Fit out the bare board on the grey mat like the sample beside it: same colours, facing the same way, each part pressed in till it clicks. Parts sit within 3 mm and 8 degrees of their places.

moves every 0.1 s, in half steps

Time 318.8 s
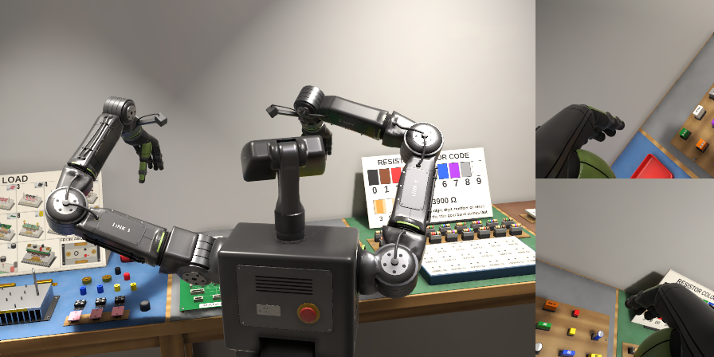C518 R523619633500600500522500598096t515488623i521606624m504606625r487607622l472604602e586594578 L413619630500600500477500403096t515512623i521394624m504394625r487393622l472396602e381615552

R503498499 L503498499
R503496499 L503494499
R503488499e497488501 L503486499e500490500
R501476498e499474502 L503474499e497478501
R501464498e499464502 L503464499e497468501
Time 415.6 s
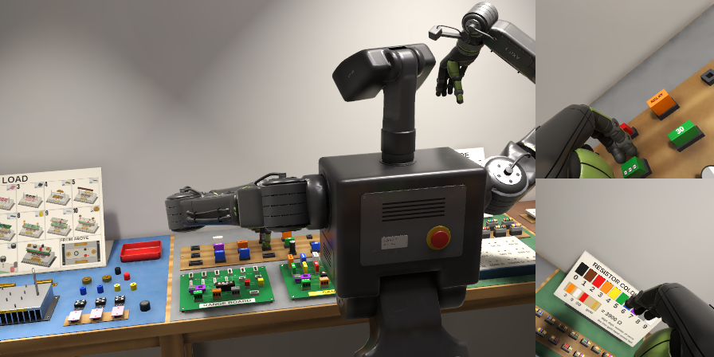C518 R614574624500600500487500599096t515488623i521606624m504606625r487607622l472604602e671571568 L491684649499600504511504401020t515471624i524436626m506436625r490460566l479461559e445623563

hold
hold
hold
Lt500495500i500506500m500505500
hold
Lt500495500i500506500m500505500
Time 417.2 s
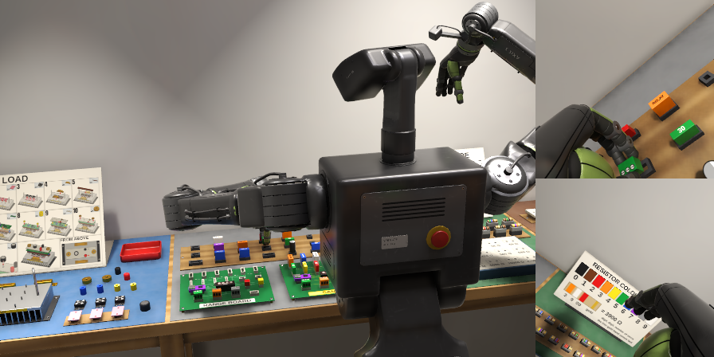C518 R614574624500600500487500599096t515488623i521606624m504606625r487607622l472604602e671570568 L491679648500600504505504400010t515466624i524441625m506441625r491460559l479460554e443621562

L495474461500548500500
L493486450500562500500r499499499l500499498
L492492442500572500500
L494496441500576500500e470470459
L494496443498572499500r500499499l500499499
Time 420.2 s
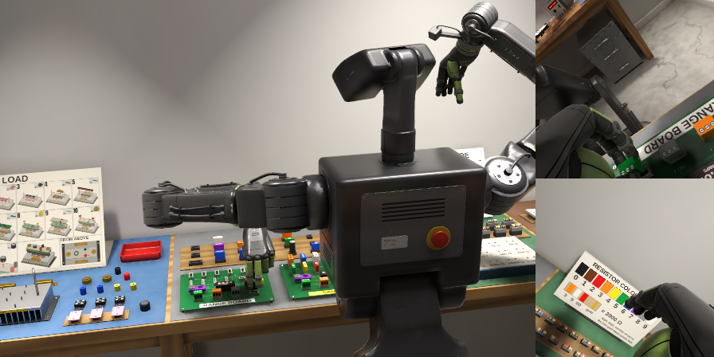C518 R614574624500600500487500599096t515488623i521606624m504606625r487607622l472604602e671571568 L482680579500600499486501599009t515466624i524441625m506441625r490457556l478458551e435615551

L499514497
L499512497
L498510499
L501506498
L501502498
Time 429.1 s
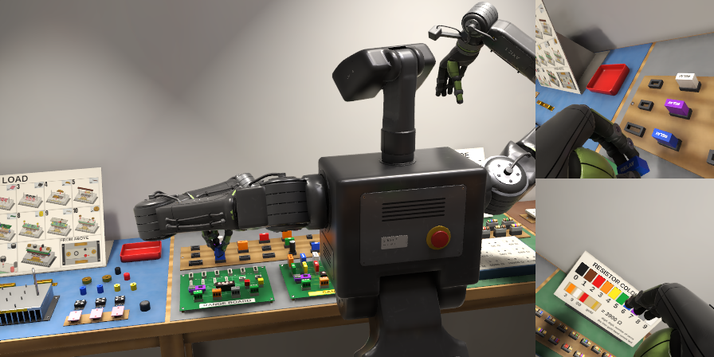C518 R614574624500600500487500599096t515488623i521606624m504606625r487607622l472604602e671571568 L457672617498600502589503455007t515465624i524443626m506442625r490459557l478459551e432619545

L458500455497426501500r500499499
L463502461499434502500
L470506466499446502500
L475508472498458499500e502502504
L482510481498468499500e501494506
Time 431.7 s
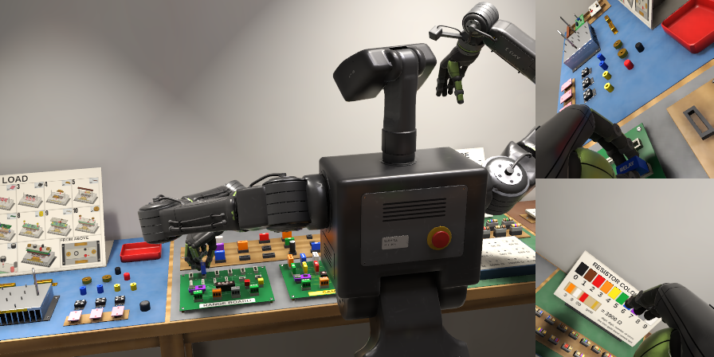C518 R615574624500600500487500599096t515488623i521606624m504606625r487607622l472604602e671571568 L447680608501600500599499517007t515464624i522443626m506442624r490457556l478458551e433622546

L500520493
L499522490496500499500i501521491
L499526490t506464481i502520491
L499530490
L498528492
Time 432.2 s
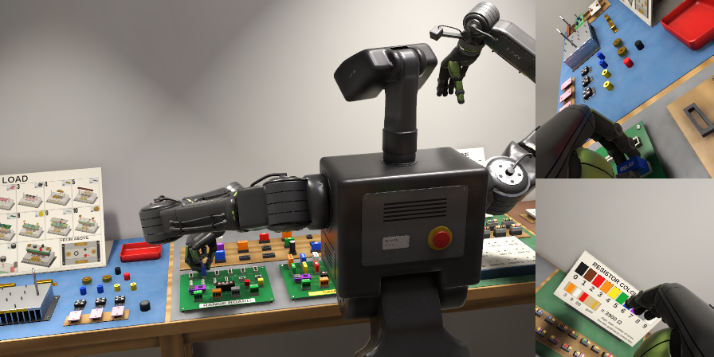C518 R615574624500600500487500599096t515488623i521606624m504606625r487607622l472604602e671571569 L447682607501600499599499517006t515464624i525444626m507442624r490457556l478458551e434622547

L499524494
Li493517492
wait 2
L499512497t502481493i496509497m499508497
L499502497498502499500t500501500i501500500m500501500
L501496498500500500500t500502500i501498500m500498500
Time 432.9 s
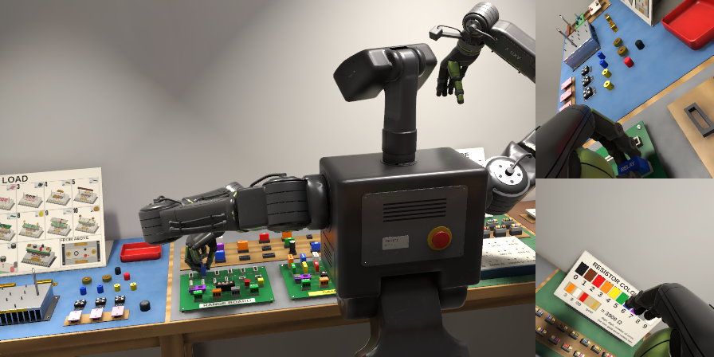C518 R614574624500600500487500599096t515488623i521606624m504606625r487607622l472604602e671571569 L447681607501600499599499517008t516466624i527444626m507442625r490457556l478458551e434622546

L501492498t500504500i501497500m500496500
L501488498t500503500i500496500m500496500
L501486498502502501500
L505478503502508501500t500501500i499496500m500499500r500501502l500501501
L509472511500516500500i498497500m499500500r500502506l501502505
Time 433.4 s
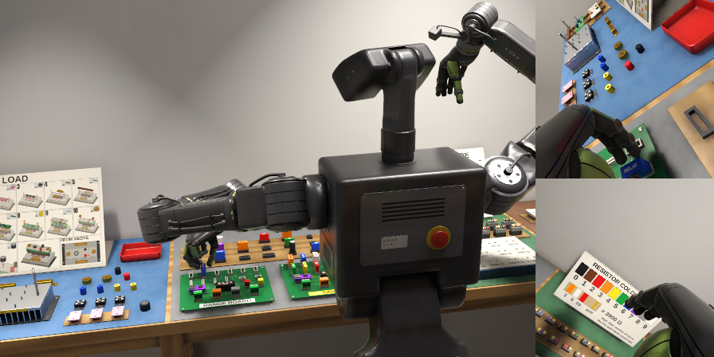C518 R614573624500600500487500599096t515488623i521606624m504606625r487607622l472604602e671571568 L447679607501600500599499516017t516470624i528439626m507437625r490457556l478459551e433621546

L518476527500534500500i497498500m499500500r500501505l500501504
L529486543502552501500r500501503l500501502e505486515
L537494556501568503500m500499500r500500502l500500502
L542496564501576503500t499500500
L545498566502580501500i499500500r500500502
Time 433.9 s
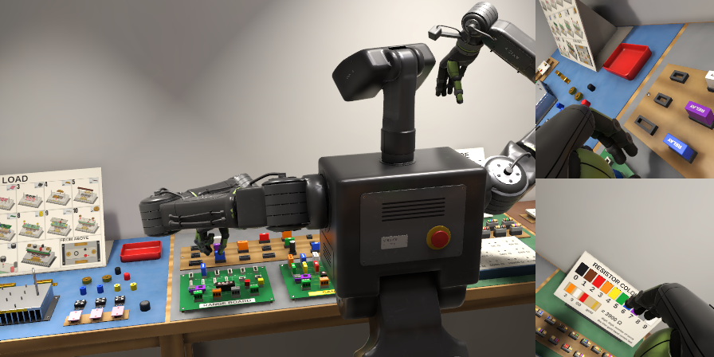C518 R614573624500600500487500599096t515488623i521606624m504606625r487607622l472604602e671570568 L455675621499600500593501464018t515470624i524437626m506437625r490459563l478460557e434619549

L544498567503582502500r500500502l500500502
L544498567503580502500e501492506
L544498565503578499500r500500502e503492509
L538498559503572499500l501500501e503494509
L534500551504562501500r500501501e505496511
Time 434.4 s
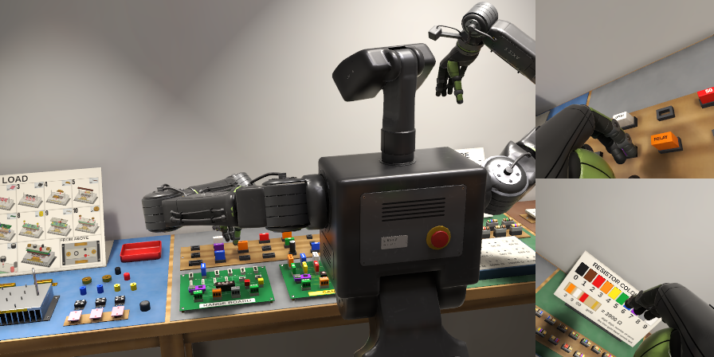C518 R614574624500600500487500599096t515488623i521606624m504606625r487607622l472604602e671571568 L467675639499600502544503410019t515470624i523436626m507436625r490459565l478460559e435617552

L527498542504550501500
L522498531503540499500
L513500520501528498500
L507500512501516498500
L504500505
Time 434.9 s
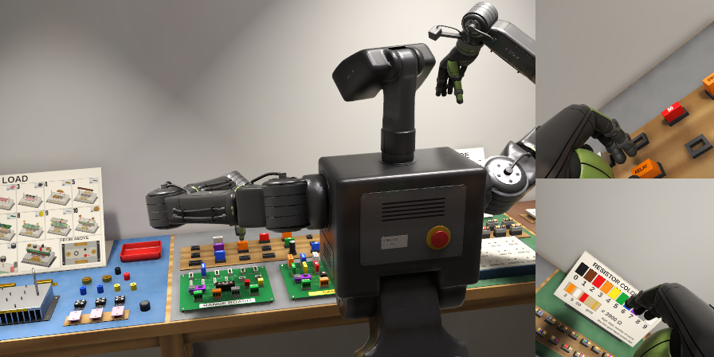C518 R614573624500600500487500599096t515488623i521606624m504606625r487607622l472604602e671571568 L472676647499600504513504401019t515470624i523436626m507436625r490460566l479460559e437617554

L503500499500502500500
hold
hold
L501506498
L502516497
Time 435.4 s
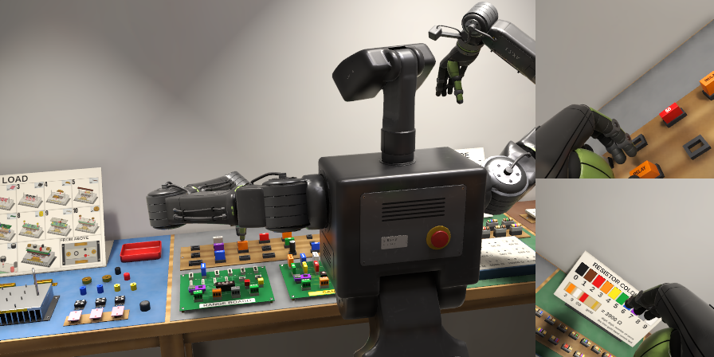C518 R614573624500600500487500599096t515488623i521606624m504606625r487607622l472604602e671571568 L473677647500600504511504401019t515470624i523436626m507436625r490460566l479460559e437617555

L502522497
L499522497
L498516499
L499510497
L499504497
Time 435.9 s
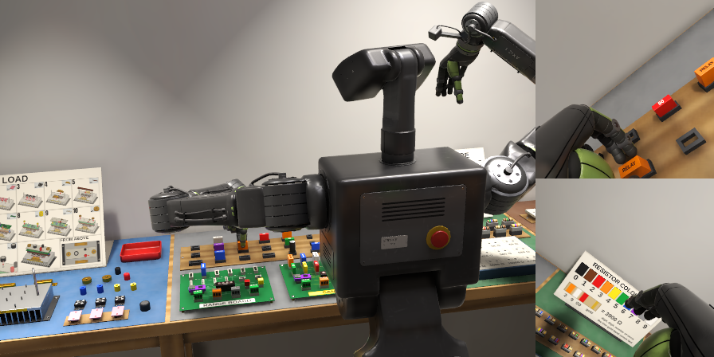C518 R614573624500600500487500599096t515488623i521606624m504606625r487607622l472604602e671571568 L473682647500600504511504401019t515470624i523436626m507436625r490460566l479460559e438619555

hold
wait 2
L501498498t500496501i500506500m500504501
hold
Lt500495500i500506500m500505500
Lt500493499i500507499m500506499
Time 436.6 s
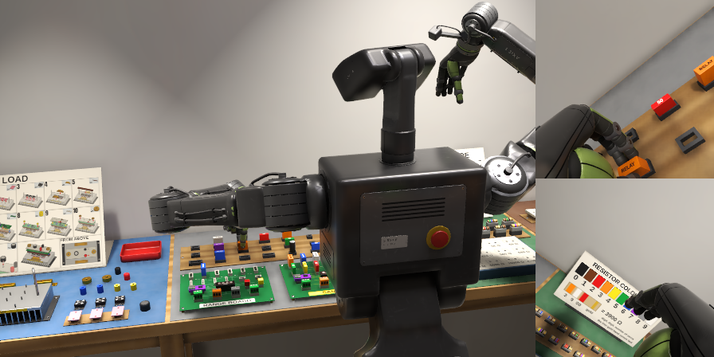C518 R614573624500600500487500599096t515488623i521606624m504606625r487607622l472604602e671571568 L473682647500600504511504401012t515467625i524441626m507440626r490460566l479460559e438620555

Lt500498499i500501499m500506499
Lt501492498i499504499m500503499
Lt502483494i498508497m499505497r500499498l500500498
Lt503474490i498512495m499509495r500500497
L499492497t503474489i498513494m499511494l501500497
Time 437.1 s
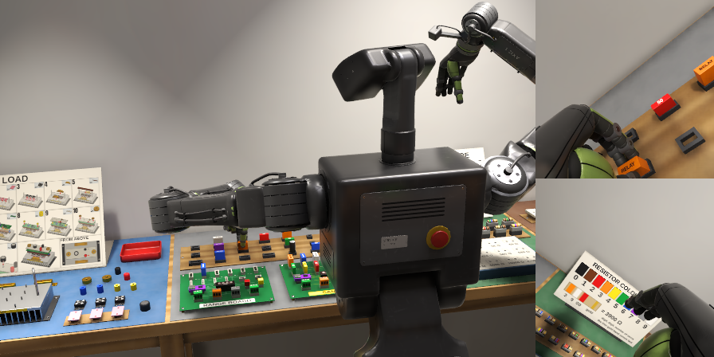C518 R614574624500600500487500599096t515488623i521606624m504606625r487607622l472604602e671571568 L473682647500600504511504401008t515465624i524443626m506442625r490459564l479460558e438620555

L499482497t503475490r500500497
L498466496500498500500t503476490i497513495r500500497l501500498
L496450492500494500500l500500498
L484448477500478500500r500500497l500500498
L468460457500456500500e484482480
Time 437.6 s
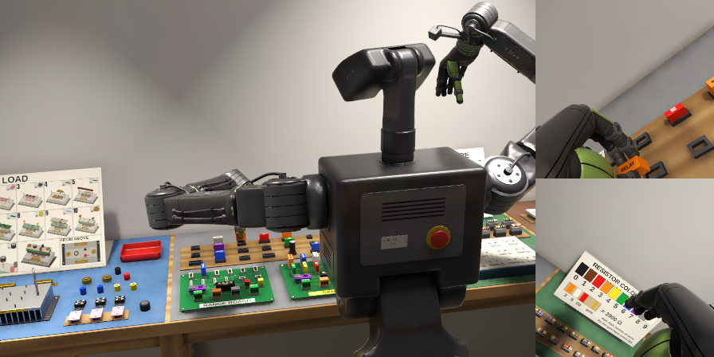C518 R614573624500600500487500599096t515488623i521606624m504606625r487607622l472604602e671571568 L471673645499600504519504402007t515465624i524443626m507442625r491460560l479460554e436616553

L452478442500438500500r499499497l500499498e483490475
L444490432500426500500e487498477
L442498428498422499500e490502482
L440498427498420499500r500499499l500499499e493500486
L440500427498420499500e493500486
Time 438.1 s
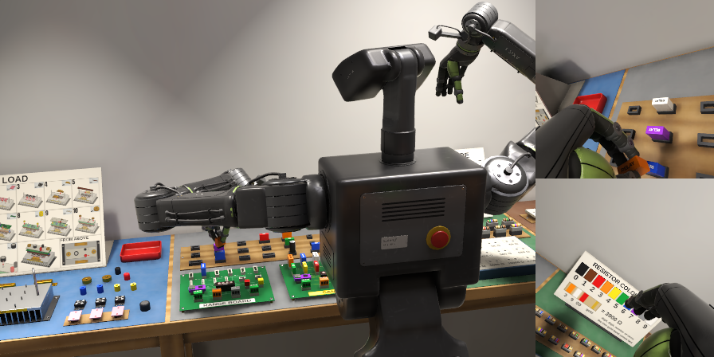C518 R614573624500600500487500599096t515488623i521606624m504606625r487607622l472604602e671571568 L458670629498600503571504429007t515465624i524443626m507442625r490459557l479459552e432615546

L440500427498420499500e495500489
L445500430497424501500r500499499l500500499
L450502438497432501500
L458508448497444501500
L466514456497454501500
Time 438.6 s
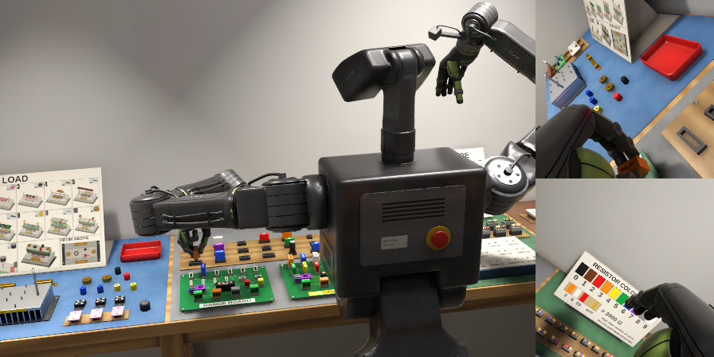C518 R614573624500600500487500599096t515488623i521606624m504606625r487607622l472604602e671571568 L442671610497600500600503496007t515465624i524443626m507442625r490458556l478459551e430616543

L478518469500468500500
L488520482500482500500
L494516491
hold
L501500498500498500500
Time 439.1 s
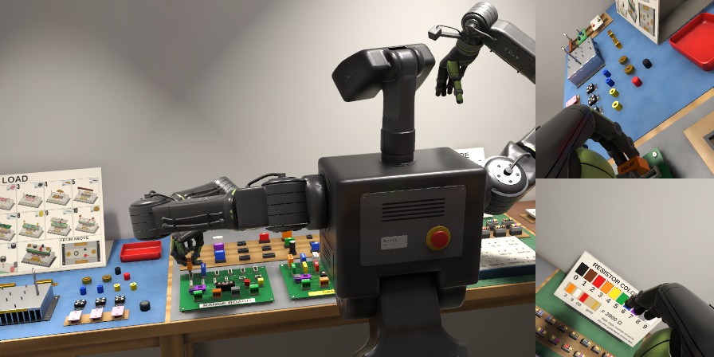C518 R614573624500600500487500599096t515488623i521606624m504606625r487607622l472604602e671571568 L438676606497600499599503512007t515465624i524443626m507442625r490458556l478459551e430618542

hold
L501498498500500500500
L498502499499498497500
L498510499499494494500
L500514500502494494500
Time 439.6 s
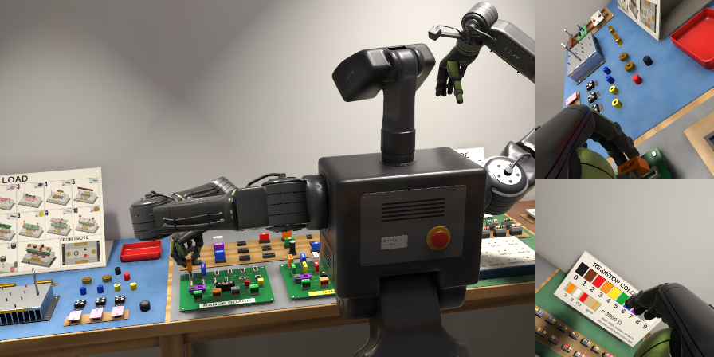C518 R614573624500600500487500599096t515488623i521606624m504606625r487607622l472604602e671571568 L438677606499600499599501515007t515465624i524443626m507442625r490458556l478459551e430618542

L503512499
L501510498
L501508498498500499500
L502510497
L501514496
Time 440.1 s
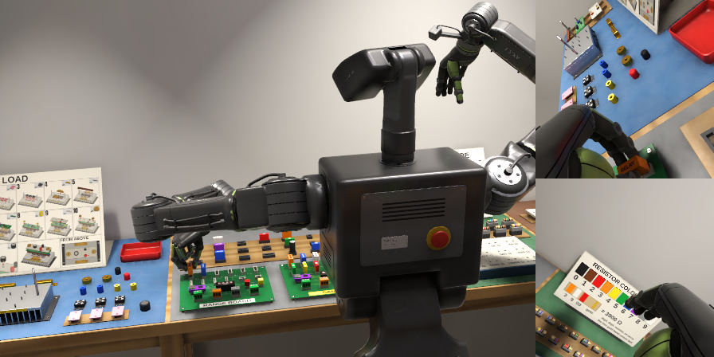C518 R614573624500600500487500599096t515488623i521606624m504606625r487607622l472604602e671571568 L438680606501600499599499516007t515465624i524443626m507442625r490458556l478459551e431619542

L501516496
hold
hold
hold
L501514496t504467485i496519492m499516492r500499500
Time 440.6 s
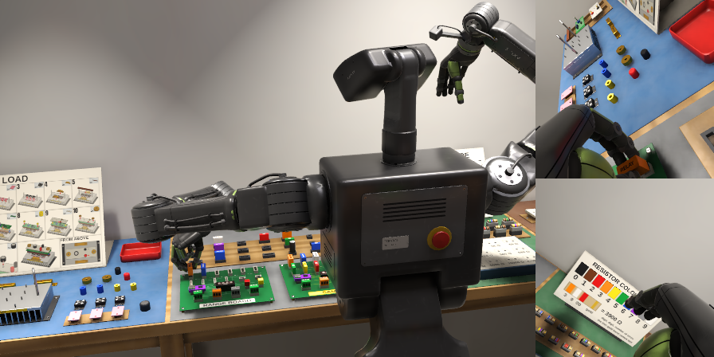C518 R615574624500600500487500599096t515488623i521606624m504606625r487607622l472604602e671571569 L438680606501600500599499517007t515465624i524443625m507442625r490458556l478459551e431619542

L501516496t505465483i496520491m498517491
L501520496496502499500t505464482
L501524496
L501526496t505462481i491514494m504515492
L499530497
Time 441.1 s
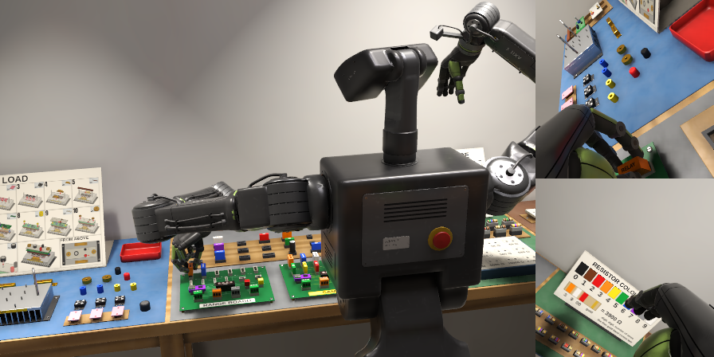C518 R615573623500600500487500599096t515488623i521606624m504606625r487607622l472604602e671571569 L438680606501600499599499516006t516465624i529445625m501443624r490457556l478459551e431620542

L499532497
Li493517492
L499524494
hold
hold
L499512494t502481493i497510497m503509496
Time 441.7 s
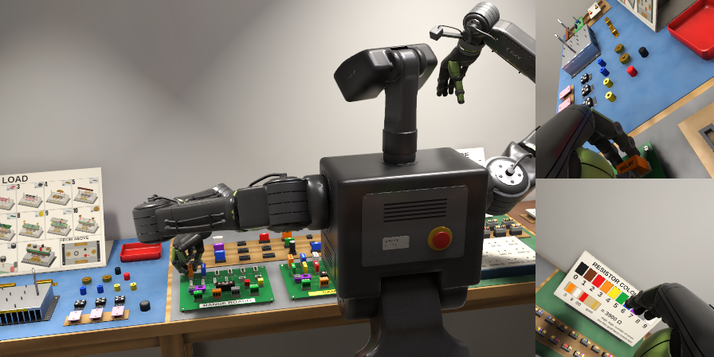C518 R615573624500600500487500599096t515488623i521606624m504606625r487607622l472604602e671571569 L438682606501600499599499516007t515464624i525443625m502441625r490457556l478459551e431620542

L499502497498500499500t500501500i500501500m500501500
L499498497t500502500i500498500m499498500
L499492497t500504500i500496500m498497500
L501488498m499496500
L501486498502502501500t500502500m500498500
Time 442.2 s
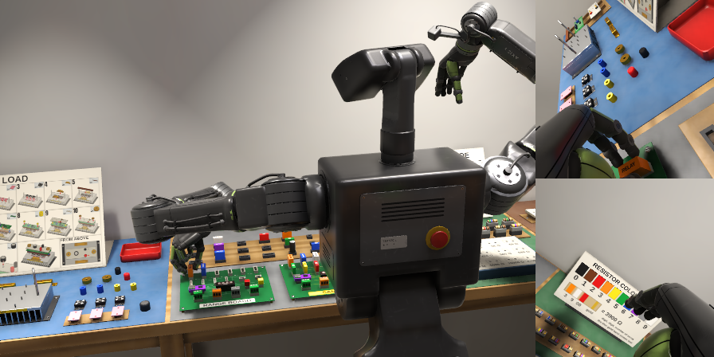C518 R614574624500600500487500599096t515488623i521606624m504606625r487607622l472604602e671571568 L438681606501600498599499516014t515468624i526440626m501438625r490457556l478459551e431620542

L504478505502506501500i500498500m501501500r500501501l500501501
L506470516500516500500t500501500i499498500m503501500r500500503e500486507
L512474537500534500500m503500500r500501504l500501504e501484510
L518486557502552501500i499500499l501501503e505490515
L522494572502566501500i499500500m502499500r500503504l501501506e506496516
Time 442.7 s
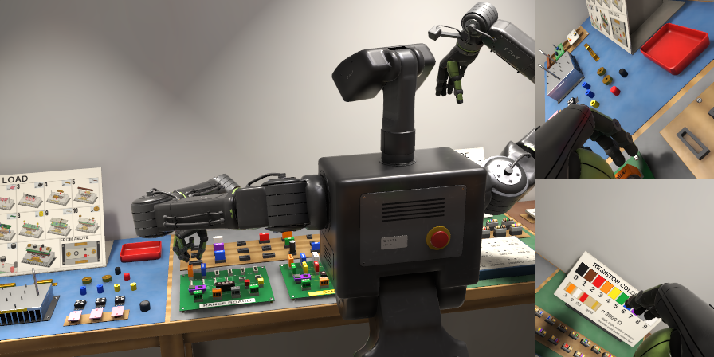C518 R614573624500600500487500599096t515488623i521606624m504606625r487607622l472604602e671571568 L440675614500600499600499491017t515469624i525437626m504438625r490458560l478460554e431617544

L523496582502576504500i499500500r500502504e506494516
L525498586503580502500
L527498587503580502500r500500502l500500502
L525498586503580502500r500500502
L525498586504578501500
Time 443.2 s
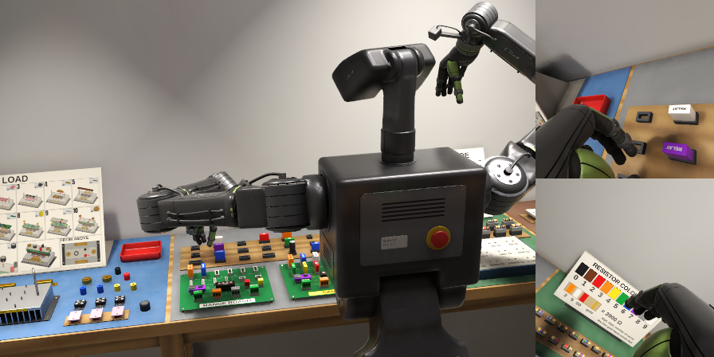C518 R614573624500600500487500599096t515488623i521606624m504606625r487607622l472604602e671571568 L447675638498600500567502426017t515469624i524437626m506437625r490460565l478461559e433616549

L523498578504572501500
L521496566503564499500r500500501
L516498551503550499500e516496527
L512500539503540499500
L508500527503528499500
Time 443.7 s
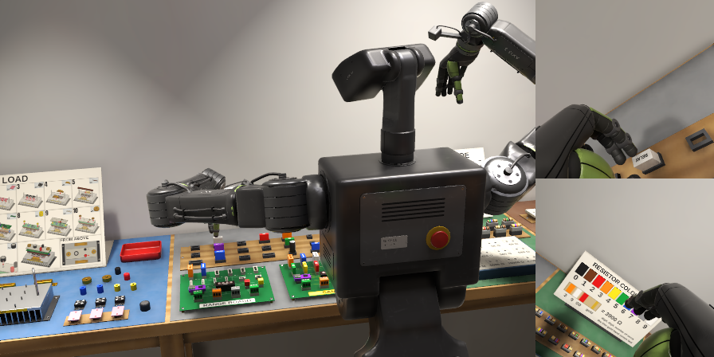C518 R614574624500600500487500599096t515488623i521606624m504606625r487607622l472604602e671571568 L452676655499600503519503402018t515469624i524437626m506437625r490460566l478461559e437616556

L505500518503516499500
hold
hold
hold
L501508498
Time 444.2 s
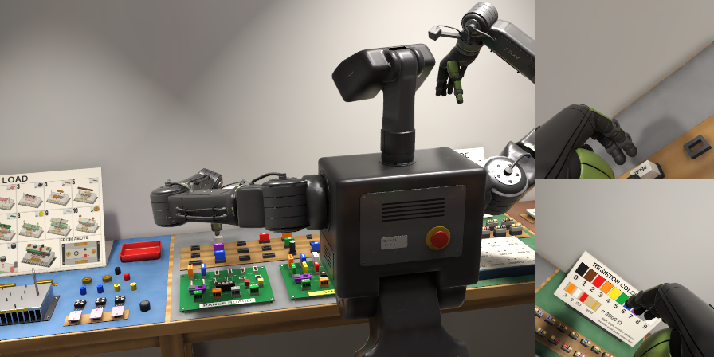C518 R614573624500600500487500599096t515488623i521606624m504606625r487607622l472604602e671571568 L453676658499600504512504401018t515469624i524437626m506437625r490460566l478461559e439616557

L503516499500502500500
L502522497
L501520498
L501516498
L501512498
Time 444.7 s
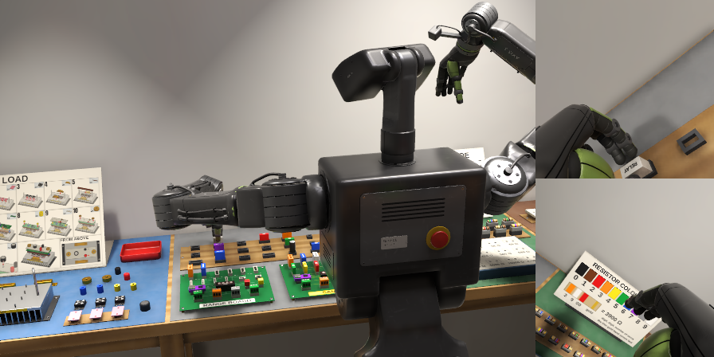C518 R614573624500600500487500599096t515488623i521606624m504606625r487607622l472604602e671571568 L453681658499600504511504401018t515469624i524437626m506437625r490460566l478461559e440619558

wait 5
L501496498
hold
hold
hold
Lt500496501i500506500m501505500
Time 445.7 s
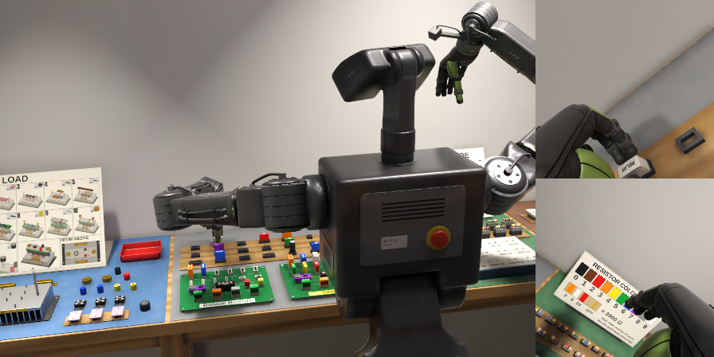C518 R614573624500600500487500599096t515488623i521606624m504606625r487607622l472604602e671571568 L453682658499600504511504401017t515469624i524437626m506437625r490460566l478461559e440619558

hold
Lt500496500i500506500m500505500
Lt500498500i500503500m500506500
Lt500493498i499504499m499503499
Lt501483495i498507497m499506497r500500498l501500498
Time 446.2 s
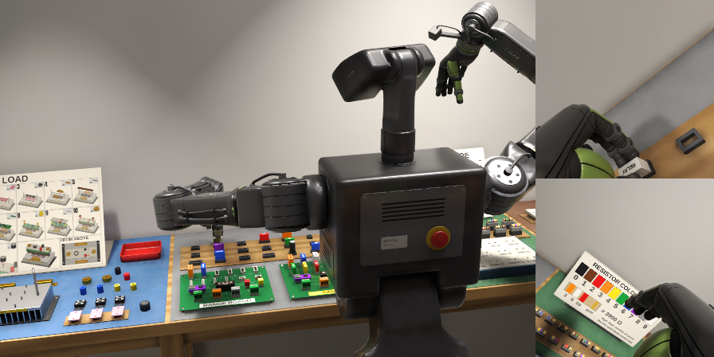C518 R614573624500600500487500599096t515488623i521606624m504606625r487607622l472604602e671571568 L453682658499600504511504401009t515467625i524442626m506442626r490460566l478461559e440619558

Lt503474490i498511495m499509494r500500497
Lt503474490i498512495m500510494l501500497
L501492498i498513495m500512494r500500497
L501482498r500500497l500500498
L501466496r500500497l500500498
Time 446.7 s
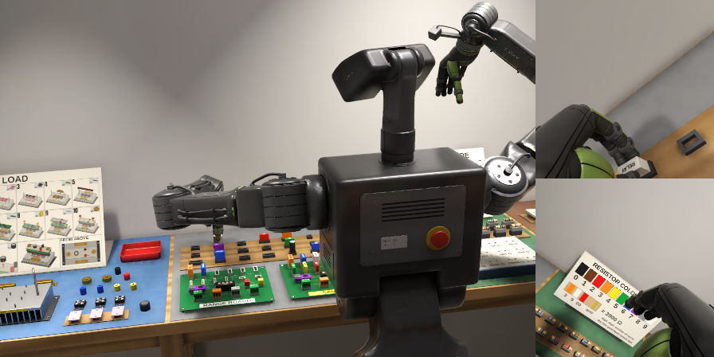C518 R614573624500600500487500599096t515488623i521606624m504606625r487607622l472604602e671571568 L453680658499600504511504401007t515465625i524443625m508442625r491460561l479461556e440619558

L501450491500504500500t503475490r500500497l500499498
L502448475500520500500
L501460451500544500500r500499497l500499498
L503476430500562500500e465486444
L505488417500574500500e467488440
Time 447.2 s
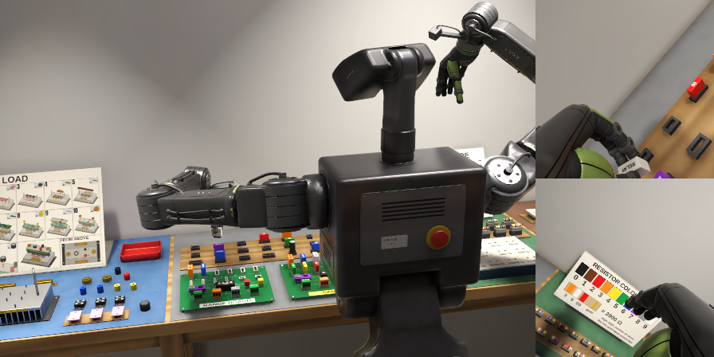C518 R614573624500600500487500599096t515488623i521606624m504606625r487607622l472604602e671571568 L454670646500600504475504403007t515465625i524443625m508442625r491460558l479459553e433614549

L505496412500578500500m498512494r499499499l500499498
L508500412498580499500
L508498412499582497500
L508498412499582497500t504475490r500498499
L507500416500576500500
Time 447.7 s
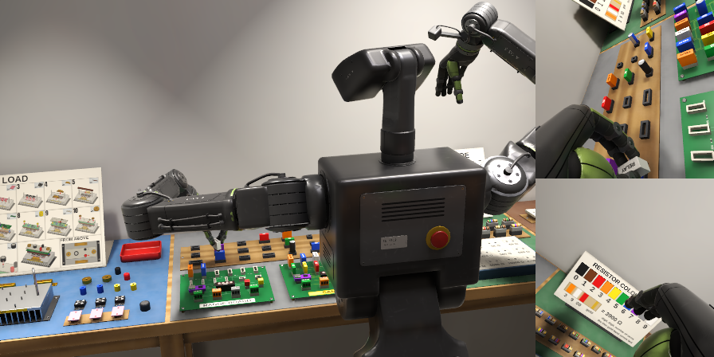C518 R614573624500600500487500599096t515488623i521606624m504606625r487607622l472604602e671571568 L455670623503600503416504445007t515465625i524443625m507442625r490458556l478458551e428614537

L505502424500566500500
L504508436498556499500
L502514449498546499500
L503520463498532499500
L502520479497518501500
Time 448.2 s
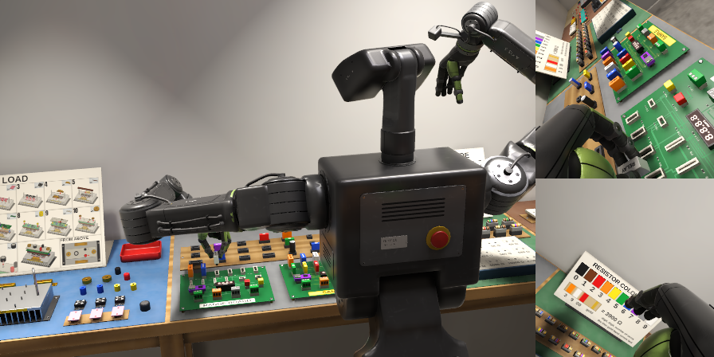C518 R614573624500600500487500599096t515488623i521606624m504606625r487607622l472604602e671571568 L456674609504600502401504485007t515465625i524443625m507442625r490457556l478458551e427616534

L502516489497508501500
hold
hold
hold
L502506501502496501500
L501514503501492503500
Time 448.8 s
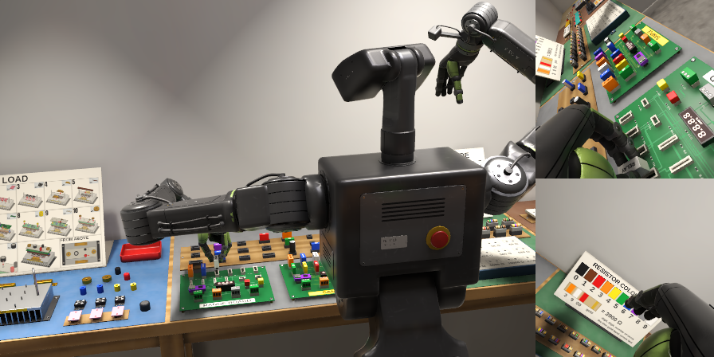C518 R614573624500600500487500599096t515488623i521606624m504606625r487607622l472604602e671571568 L456676609504600501401504486007t515465625i524443625m507442625r490457556l478458551e428617535

L500514500499492502500
L501510498
L501510496
L499510497e501496503
L499512497
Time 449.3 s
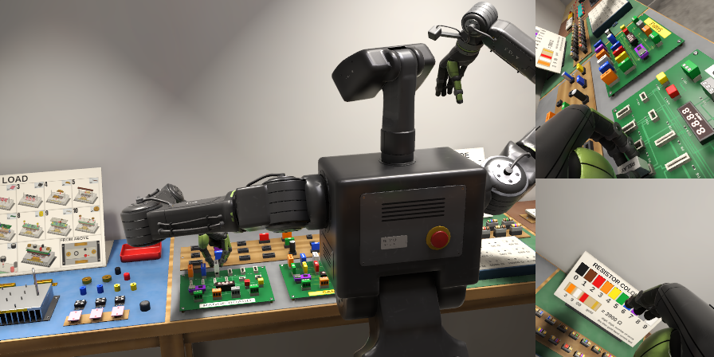C518 R614573624500600500487500599096t515488623i521606624m504606625r487607622l472604602e671570568 L456679609503600501402503482007t515465624i524443625m507442625r490457556l478458551e428617535

L499516497499500502500
hold
hold
hold
L498516496t505471487i496515494m498514494
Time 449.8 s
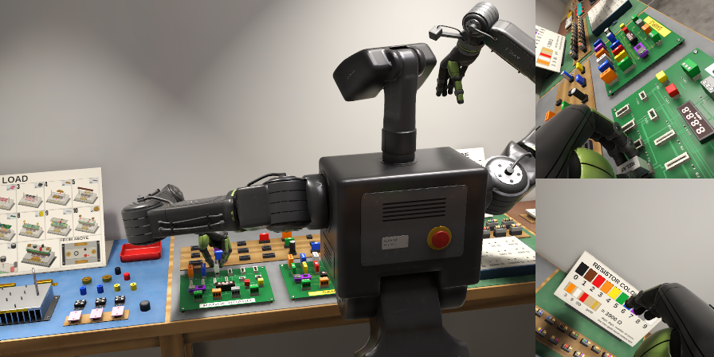C518 R614573624500600500487500599096t515488623i521606624m504606625r487607622l472604602e671571568 L456680609503600501402503482007t515465624i524443625m507442625r490457556l478458551e428617535

L498518496t506464482i496519492m498517491
L498520496t506463481m499518491
L498524496t505463481
L498526496i491516493
L500530493496502499500i490515493m505515492
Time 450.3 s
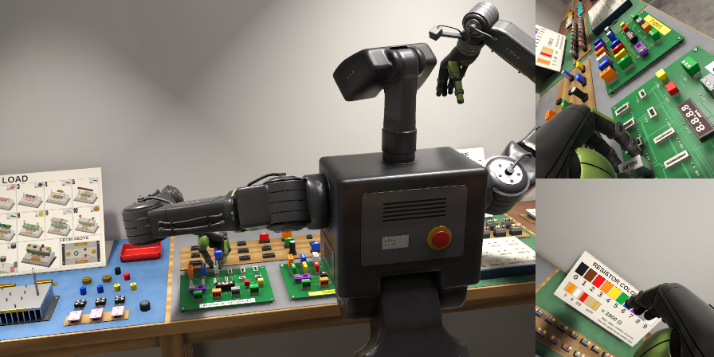C518 R615573624500600500487500599096t515488623i521606624m504606625r487607622l472604602e671570569 L456681609503600502402503482005t517463624i526442626m500443625r490457556l478458551e428617535

Li492517492
L497528493i495521491
hold
L500524488
hold
